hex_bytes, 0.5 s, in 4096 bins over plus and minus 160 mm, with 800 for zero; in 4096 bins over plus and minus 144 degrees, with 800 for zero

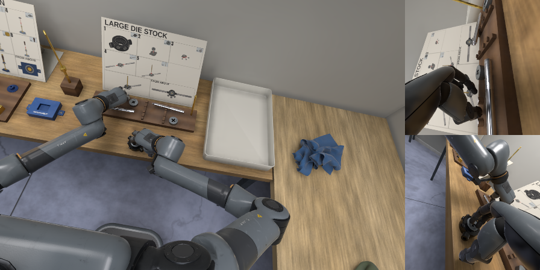R -90 846 374, -9 99 11, -77 -14 62, 60, tips 17 8 124, 27 85 125, 6 85 124, -13 40 67. L -221 838 596, -21 74 64, -84 19 -50, 15, tips 17 -24 124, 25 -68 125, 6 -44 75, -13 -40 67. Base. Camera 882, 16 87 47, 98 -18 0

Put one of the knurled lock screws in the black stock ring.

80080080080080080053180080080080080080080080080080080080082C80882B8078037F9EC980079E8007F485C7FF800800800800800800800800800
